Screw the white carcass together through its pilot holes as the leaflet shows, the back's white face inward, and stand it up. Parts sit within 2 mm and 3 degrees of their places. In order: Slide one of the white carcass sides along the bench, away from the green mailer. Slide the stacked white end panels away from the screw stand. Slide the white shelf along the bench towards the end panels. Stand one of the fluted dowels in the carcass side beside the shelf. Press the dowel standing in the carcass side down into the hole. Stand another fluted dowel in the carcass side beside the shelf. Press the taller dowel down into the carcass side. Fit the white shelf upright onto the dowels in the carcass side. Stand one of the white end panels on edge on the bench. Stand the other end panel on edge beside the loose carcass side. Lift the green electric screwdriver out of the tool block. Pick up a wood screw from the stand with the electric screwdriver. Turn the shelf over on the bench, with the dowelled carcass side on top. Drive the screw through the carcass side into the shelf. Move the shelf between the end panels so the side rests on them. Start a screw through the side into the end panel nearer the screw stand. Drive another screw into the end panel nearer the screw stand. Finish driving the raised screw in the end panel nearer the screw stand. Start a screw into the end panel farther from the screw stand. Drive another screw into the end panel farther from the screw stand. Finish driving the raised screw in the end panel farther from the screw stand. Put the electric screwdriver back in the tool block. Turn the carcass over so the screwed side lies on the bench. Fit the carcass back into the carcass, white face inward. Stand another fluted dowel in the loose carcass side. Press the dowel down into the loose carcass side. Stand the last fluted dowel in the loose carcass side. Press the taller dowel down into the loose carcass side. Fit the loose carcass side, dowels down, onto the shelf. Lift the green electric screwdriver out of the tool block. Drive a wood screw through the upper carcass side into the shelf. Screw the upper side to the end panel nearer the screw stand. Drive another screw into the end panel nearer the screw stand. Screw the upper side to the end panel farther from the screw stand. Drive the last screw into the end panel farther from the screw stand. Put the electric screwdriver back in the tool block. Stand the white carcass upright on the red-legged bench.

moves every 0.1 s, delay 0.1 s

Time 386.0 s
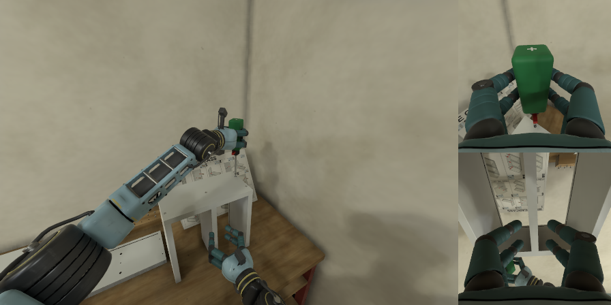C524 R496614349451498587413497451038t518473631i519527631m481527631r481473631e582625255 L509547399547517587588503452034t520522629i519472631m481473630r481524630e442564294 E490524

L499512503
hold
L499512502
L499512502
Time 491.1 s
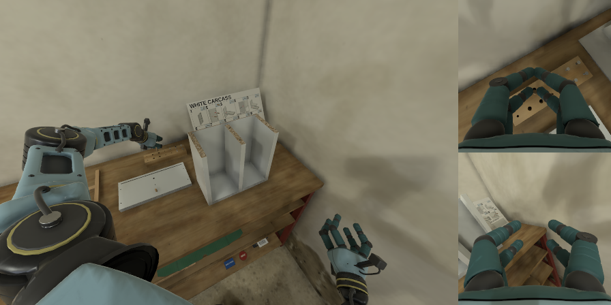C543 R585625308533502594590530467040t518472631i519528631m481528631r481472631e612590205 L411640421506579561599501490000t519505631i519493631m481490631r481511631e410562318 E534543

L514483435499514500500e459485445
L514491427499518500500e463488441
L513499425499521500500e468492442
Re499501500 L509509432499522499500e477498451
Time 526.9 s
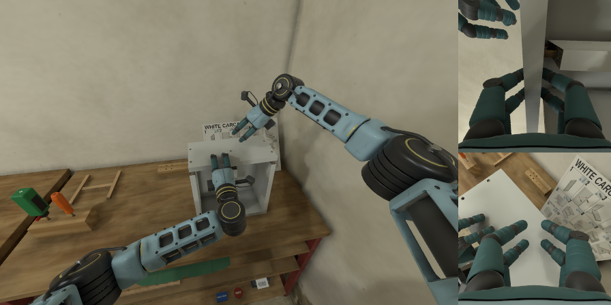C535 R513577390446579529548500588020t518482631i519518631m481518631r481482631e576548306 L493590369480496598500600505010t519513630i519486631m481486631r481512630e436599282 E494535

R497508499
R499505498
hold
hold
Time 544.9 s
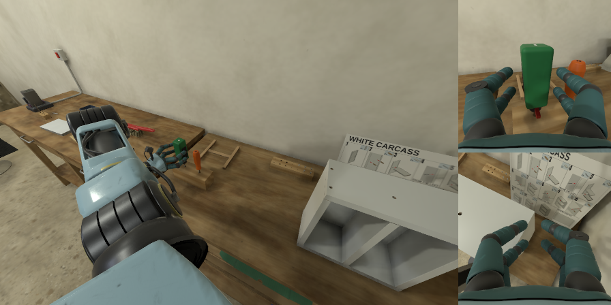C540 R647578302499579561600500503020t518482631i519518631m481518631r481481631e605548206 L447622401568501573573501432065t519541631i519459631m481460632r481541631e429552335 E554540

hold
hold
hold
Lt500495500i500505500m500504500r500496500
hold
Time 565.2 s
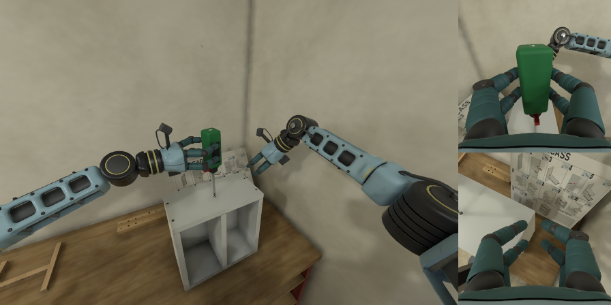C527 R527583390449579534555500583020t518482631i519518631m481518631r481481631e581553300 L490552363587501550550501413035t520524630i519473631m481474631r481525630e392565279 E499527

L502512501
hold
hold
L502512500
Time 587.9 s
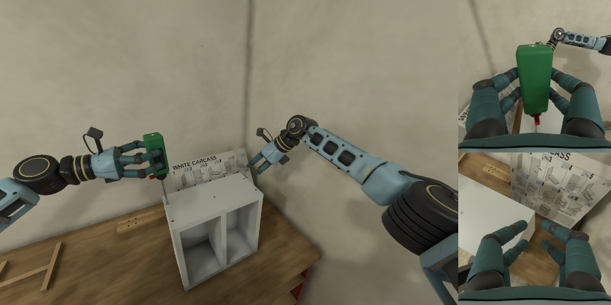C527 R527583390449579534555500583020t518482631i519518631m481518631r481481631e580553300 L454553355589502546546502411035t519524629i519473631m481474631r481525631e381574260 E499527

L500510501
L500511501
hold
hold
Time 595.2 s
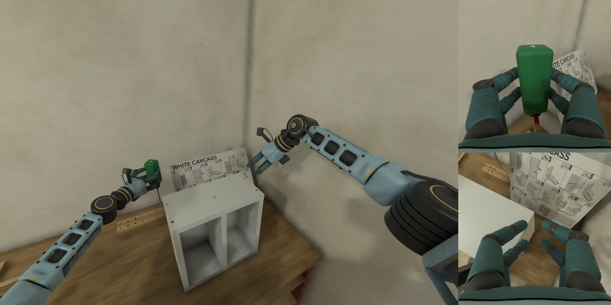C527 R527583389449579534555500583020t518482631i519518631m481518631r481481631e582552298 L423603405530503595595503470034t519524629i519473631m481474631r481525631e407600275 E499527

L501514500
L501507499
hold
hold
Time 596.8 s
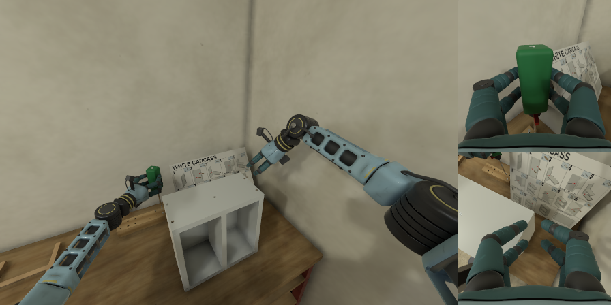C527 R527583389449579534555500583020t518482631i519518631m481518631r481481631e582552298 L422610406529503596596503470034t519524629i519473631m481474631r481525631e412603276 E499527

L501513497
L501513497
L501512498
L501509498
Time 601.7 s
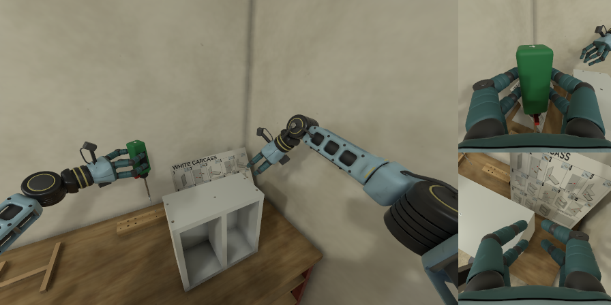C527 R527583389449579534555500583020t518482631i519518631m481518631r481481631e582553299 L429566375567503574574502433034t519524629i519473631m481474631r481525631e386584261 E499527

L536444440501524500500
L540447441500524500500i499557453m499556452r499445454e494484497
L546451442500523500500e496485501
L550454445500521500500
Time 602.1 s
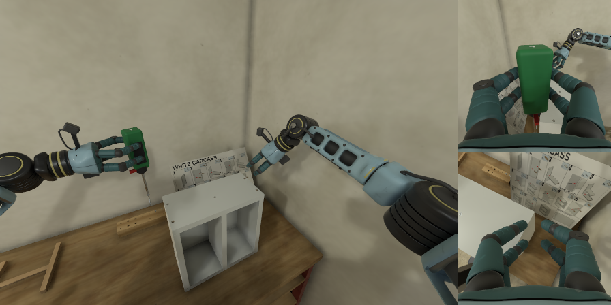C527 R527583389449579534555500583020t518482631i519518631m481518631r481481631e582553299 L440549357583503555555502417034t519524629i519473631m481474631r481525631e382579257 E499527

L552460449501517500500
L551466455501513500500
L544476464501509500500
L536485472
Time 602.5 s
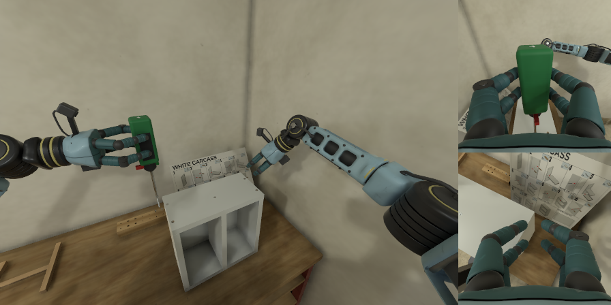C527 R527583389449579534555500583020t518482631i519518631m481518631r481481631e582553299 L455538342591504540540502408034t519524629i519473631m481474631r481525631e381575258 E499527

L525495481
L515502488
L508506493
L503507496
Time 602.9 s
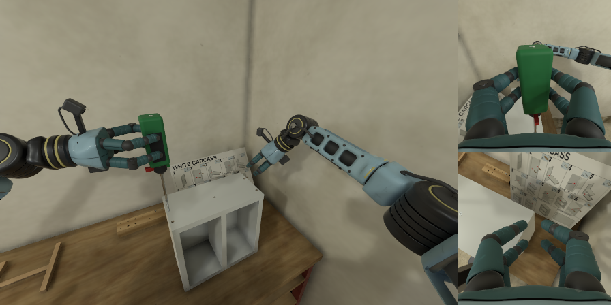C527 R527583389449579534555500583020t518482631i519518631m481518631r481481631e581553299 L463536336593504537537502407034t519524629i519473631m481474631r481525631e381574258 E499527

hold
hold
L501500498
hold
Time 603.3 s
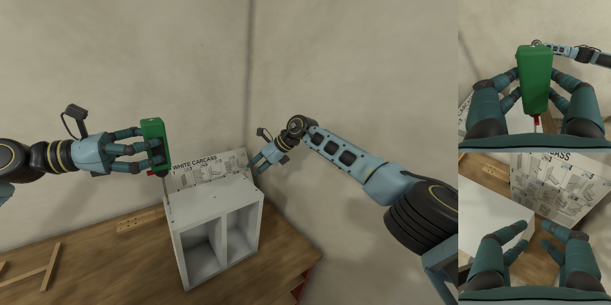C527 R527583389449579534555500583020t518482631i519518631m481518631r481481631e582553299 L463538336593503537537502407034t519524629i519473631m481474631r481525631e381575257 E499527

hold
hold
hold
L501500498
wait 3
L501504499
L501509499
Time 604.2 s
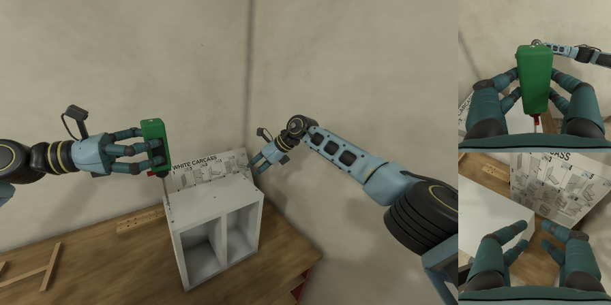C527 R527583389449579534555500583020t518482631i519518631m481518631r481481631e582553299 L463538336593503537537503407034t519524629i519473631m481474631r481525631e381575257 E499527

L501513499i499557453m499556452r499445454
L501516498i499557453m499556452r499445454
L501516498i499557453m499556452r499445454
L501515498i499557453m499556452r499445454
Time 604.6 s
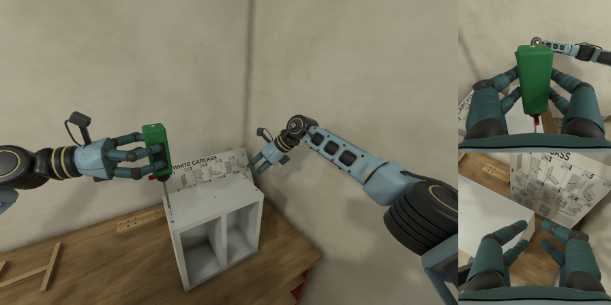C527 R527583389449579534555500583020t518482631i519518631m481518631r481481631e582553299 L463542336593503537537503407034t519524629i519473631m481474631r481525631e381576256 E499527

L501513498i499557453m499556452r499445454
L501511498i499557453m499556452r499445454
L501507498i499557453m499556452r499445454
Li499557453m499556452r499445454
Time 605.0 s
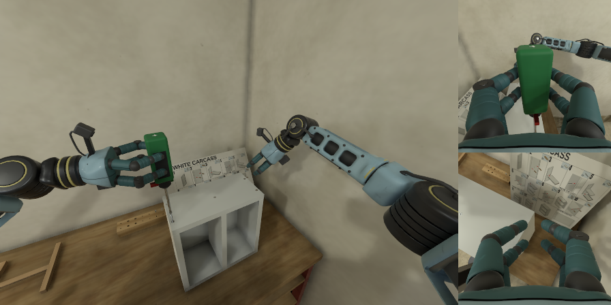C527 R527583389449579534555500583020t518482631i519518631m481518631r481481631e582553299 L463547336593503537537502407034t519524629i519473631m481474631r481525631e380578254 E499527

Li499557453m499556452r499445454
Li499557453m499556452r499445454
Li499557453m499556452r499445454
Li499557453m499556452r499445454
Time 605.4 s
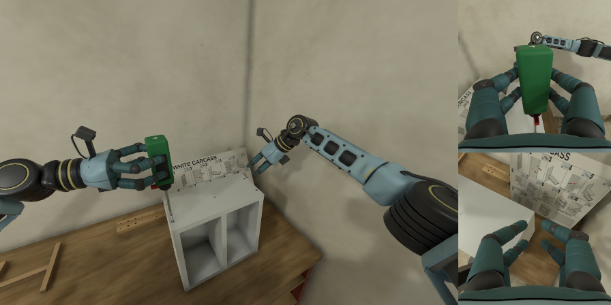C527 R527583389449579534555500583020t518482631i519518631m481518631r481481631e582553299 L463548336593503537537503407034t519524629i519473631m481474631r481525631e380578254 E499527

Li499557453m499556452r499445454
L501503498i499557453m499556452r499445454
L501507498i499557453m499556452r499445454e500501499
L501509499i499557453m499556452r499445454e500501499
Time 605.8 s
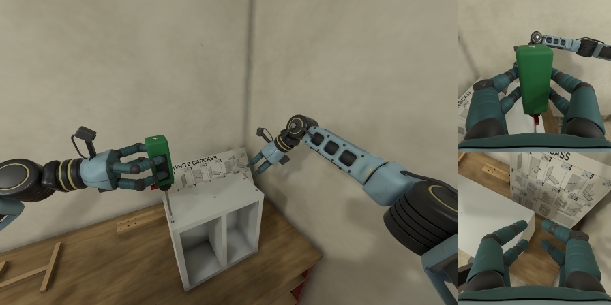C527 R527583389449579534555500583020t518482631i519518631m481518631r481481631e582553299 L463548336593503537537502407034t519524629i519473631m481474631r481525631e380578254 E499527

L500509500i499557453m499556452r499445454
L500508501i499557453m499556452r499445454
L500508501500500500500i499557452m499556452r499445454
L500509501i499557452m499556452r499445454
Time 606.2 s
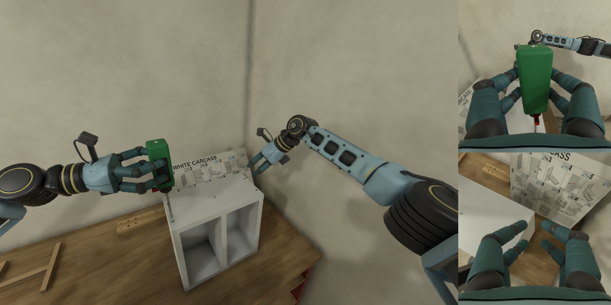C527 R527583389449579534555500583020t518482631i519518631m481518631r481481631e581553299 L463550337593503537537503407034t519524629i519473631m481474631r481525631e380578253 E499527

L500509502i499557452m499556452r499445454
L500509502
L500509502
L500510502
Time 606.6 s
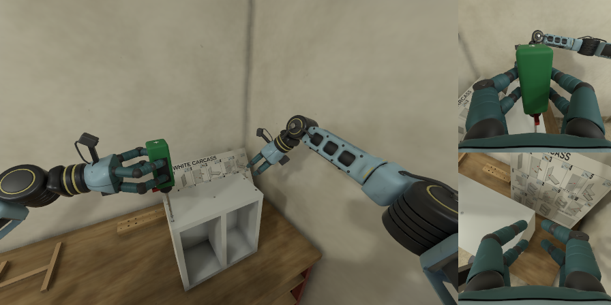C527 R527583390449579534555500583020t518482631i519518631m481518631r481481631e581553300 L463550338593502538538503407034t519524629i519473631m481474631r481525631e380579254 E499527

hold
L501510501
hold
hold
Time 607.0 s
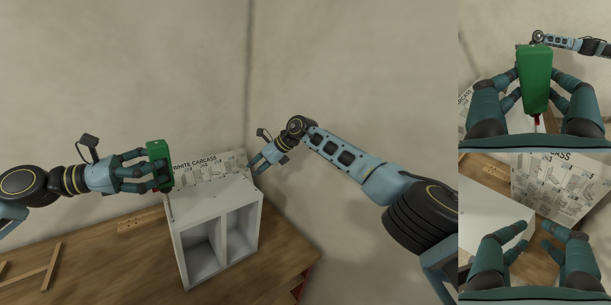C526 R527583390449579534555500583020t518482631i519518631m481518631r481481631e580553300 L463551338593502538538502407034t519524629i519473631m481474631r481525631e380579255 E499527

hold
hold
hold
L500508501
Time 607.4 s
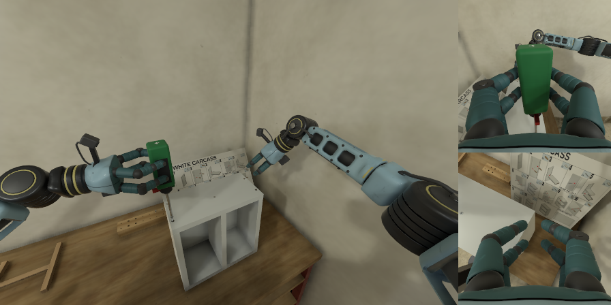C527 R527583390449579534555500583020t518482631i519518631m481518631r481481631e581553300 L463551338593502538538502407034t519524629i519473631m481474631r481525631e380579254 E499527

hold
hold
L501508501
L501509501
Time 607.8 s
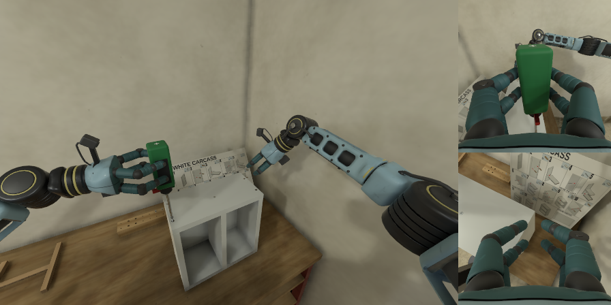C527 R527583390449579534555500583020t518482631i519518631m481518631r481481631e581553300 L463551338593502538538502407034t519524629i519473631m481474631r481525631e380579254 E499527

L501510501
hold
L500510501
L500510501
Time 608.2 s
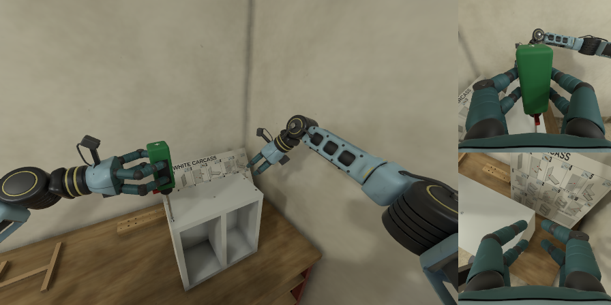C527 R527583390449579534555500583020t518482631i519518631m481518631r481481631e581553300 L463552338592502538538502408034t519524629i519473631m481474631r481525631e380579254 E499527

L500510501
hold
L501510501
L501510501
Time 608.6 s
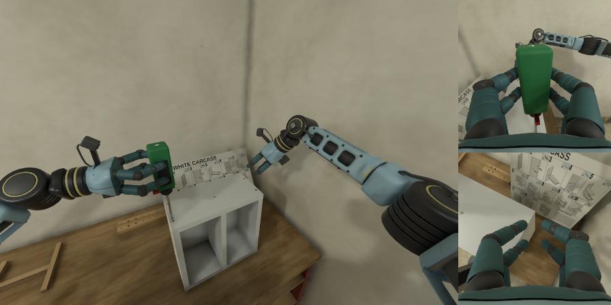C527 R527583390449579534555500583020t518482631i519518631m481518631r481481631e580553300 L462552338592502538538502408034t519524629i519473631m481474631r481525631e380580254 E499527

L501510501
L500510501
L500510501
L500510501
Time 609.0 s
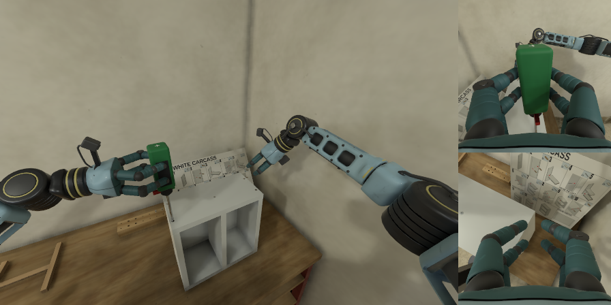C526 R527583390449579534555500583020t518482631i519518631m481518631r481481631e580553300 L462553338592502538538502408035t520524629i519473631m481474631r481525631e380580254 E499527

hold
L501510501
L501510501
L501510501
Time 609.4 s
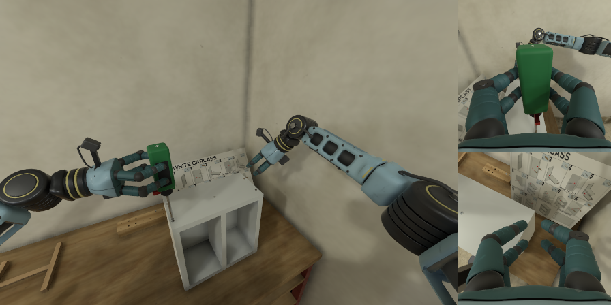C526 R527583390449579534555500583020t518482631i519518631m481518631r481481631e580553301 L462553338592502538538502408035t520524629i519473631m481474631r481525631e380580254 E499527

L500510501
L500511501
hold
hold
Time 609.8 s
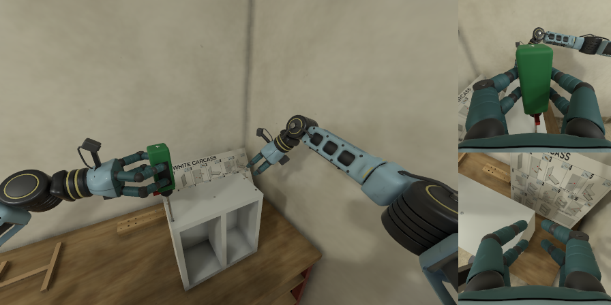C526 R527583390449579534555500583020t518482631i519518631m481518631r481481631e580553301 L462553338592502538538502408035t520524629i519473631m481474631r481525631e380580254 E499527

L501511501
hold
hold
L500511501
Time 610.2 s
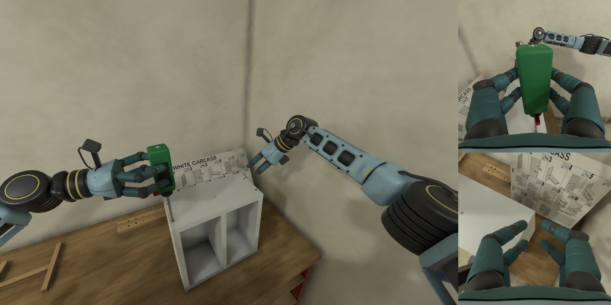C526 R527583390449579534555500583020t518482631i519518631m481518631r481481631e580553301 L462554338592502539539502408035t520524629i519473631m481474631r481525631e380580254 E499527

hold
L500511501
hold
L501511501
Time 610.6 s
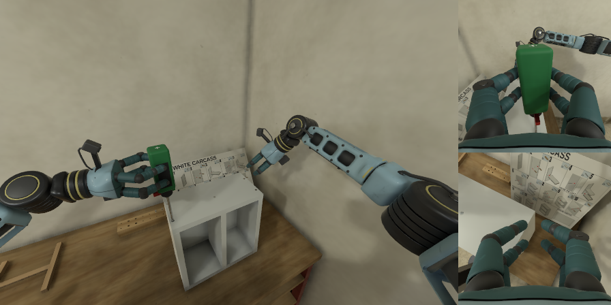C526 R527583390449579534555500583020t518482631i519518631m481518631r481481631e580553301 L462554338592502539539502408035t520524629i519473631m481474631r481525631e380580254 E499527

L501511501
L501511501
L500511501
L500511501
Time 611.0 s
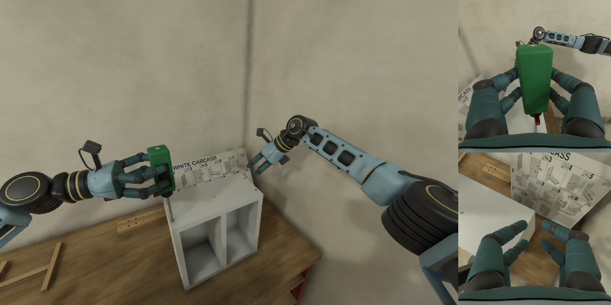C526 R527583390449579534555500583020t518482631i519518631m481518631r481481631e580553301 L462554338592502539539502408035t520524629i519473631m481474631r481525631e380580253 E499527

L500512501
hold
hold
L501512501
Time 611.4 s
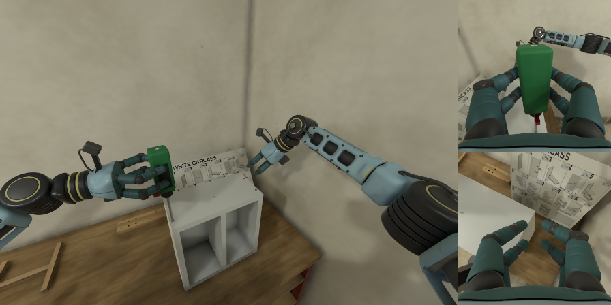C526 R527583390449579534555500583020t518482631i519518631m481518631r481481631e580553301 L462555338592502539539502408035t520524629i519473631m481474631r481525631e380581253 E499527

hold
hold
L500512501
hold
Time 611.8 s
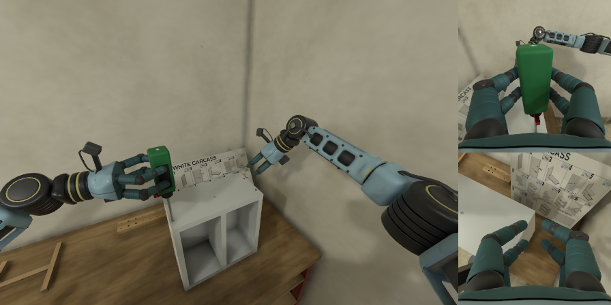C526 R527583390449579534555500583020t518482631i519518631m481518631r481481631e580553301 L462555338592502539539502408035t520524629i519473631m481474631r481525631e380581253 E499527

L500512501
L501512501
L501513501
hold
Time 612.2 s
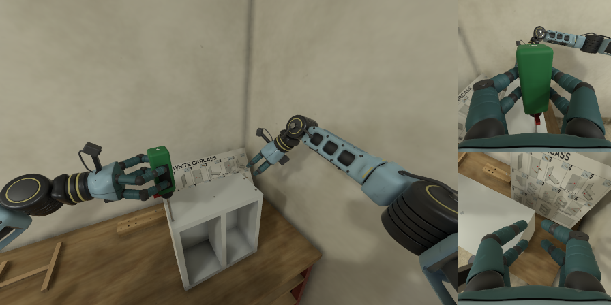C526 R527583390449579534555500583020t518482631i519518631m481518631r481481631e580553301 L462555338592502539539502408035t520524630i519473631m481474631r481525631e380581253 E499527

hold
L500513502
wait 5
L501513501
hold
hold
hold
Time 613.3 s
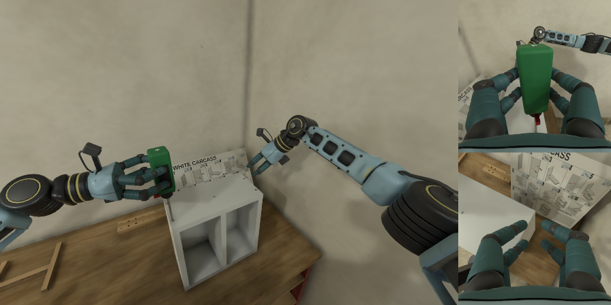C526 R527583390449579534555500583020t518482631i519518631m481518631r481481631e580553301 L462555338592502539539503408035t520524630i519473631m481474631r481525631e380581253 E499527

L501508501
L501504500
L501497499
L502489498
L502481496
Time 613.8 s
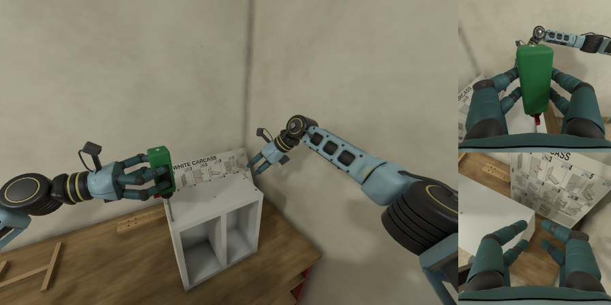C527 R527583390449579534555500583020t518482631i519518631m481518631r481481631e580553300 L463555338592503539539502408035t519524629i519473631m481474631r481525631e380580252 E499527

L501473495
L501473494
L501476495
L501481497
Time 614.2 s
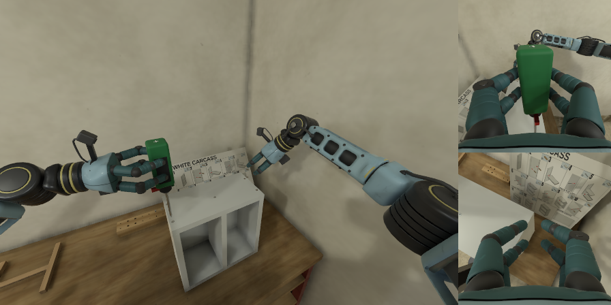C527 R527583389449579534555500583020t518482631i519518631m481518631r481481631e582552299 L463549336593503537537502407034t519524629i519473631m481474631r481525631e380578253 E499527

L501486499
L501491499
hold
hold
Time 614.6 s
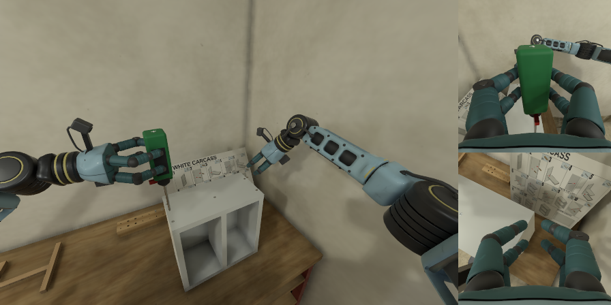C527 R527583389449579534555500583020t518482631i519518631m481518631r481481631e581553299 L463544336593503537537502407034t519524629i519473631m481474631r481525631e380577255 E499527

hold
hold
hold
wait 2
L493504500500498500500
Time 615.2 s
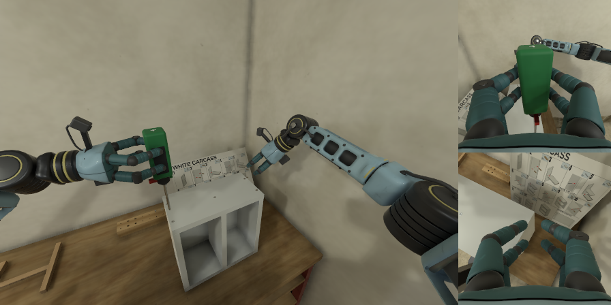C527 R527583389449579534555500583020t518482631i519518631m481518631r481481631e582553299 L463543336593503537537502407034t519524629i519473631m481474631r481525631e380576255 E499527

L484509503500494500500e494496485
L472517508500490500500
L461523512500486500500e492498472
L453531519500483500500e497511475
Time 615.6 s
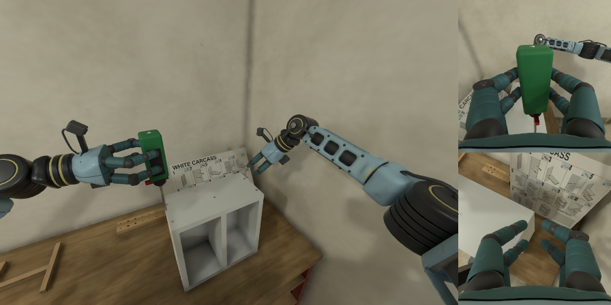C527 R527583389449579534555500583020t518482631i519518631m481518631r481481631e581553299 L459545337591503541541502409034t519524629i519473631m481474631r481525631e379575251 E499527

L447537526500480500500e500518477
L444543533500477501500e503521483
L444547539500476501500e504519489
L448549544500476501500
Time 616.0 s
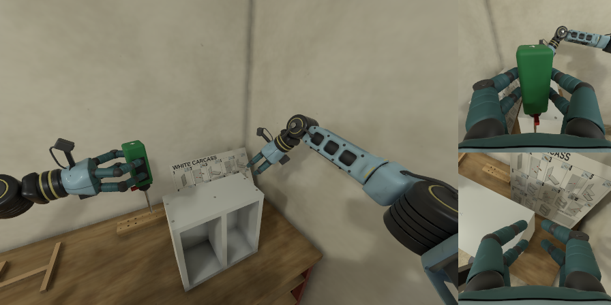C527 R527583389449579534555500583020t518482631i519518631m481518631r481481631e582553299 L443556346581503558558502419034t519524629i519473631m481474631r481525631e378579244 E499527

L452550548500476500500
L457551552500475500500
L461551556500475500500
L466551559500475501500
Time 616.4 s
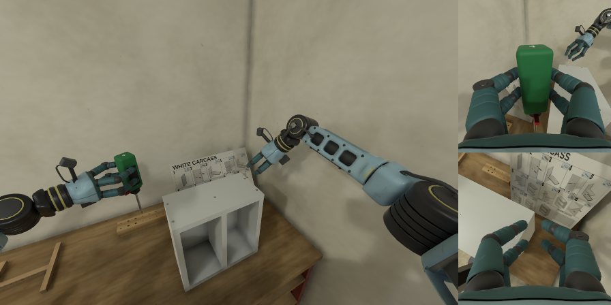C527 R527583389449579534555500583020t518482631i519518631m481518631r481481631e582553299 L427571361564503577577502436034t519524629i519473631m481474631r481525631e381586244 E499527

L472550562500475501500
L478549564499474501500
L484548565499473500500
L491545564500473500500
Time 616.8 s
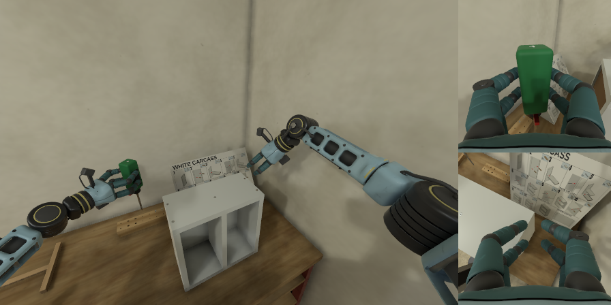C527 R527583389449579534555500583020t518482631i519518631m481518631r481481631e582553299 L416588381542503591591502458034t519524629i519473631m481474631r481525631e387593254 E499527

L495540560501474500500
L498533552501477501500
L499527543501479502500
L500521531500484502500
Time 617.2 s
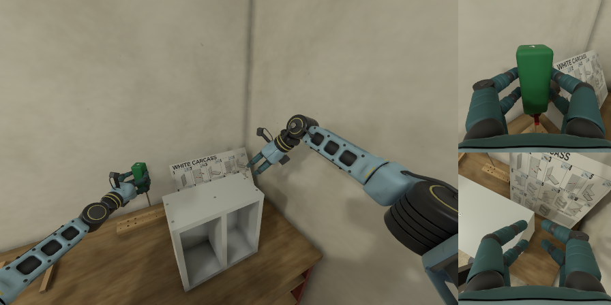C527 R527583389449579534555500583020t518482631i519518631m481518631r481481631e582553298 L413602400516503599599501484034t519524629i519473631m481474631r481525631e394590270 E499527

L503517519
L503512509500494501500
L503508503
L502504500
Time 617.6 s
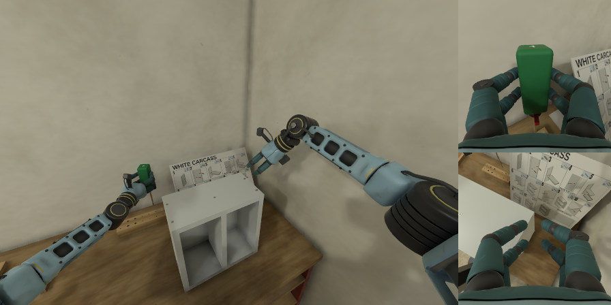C527 R527583389449579534555500583020t518482631i519518631m481518631r481481631e582552298 L413609408502503600600502498034t519524629i519473631m481474631r481525631e402590278 E499527

hold
hold
hold
hold
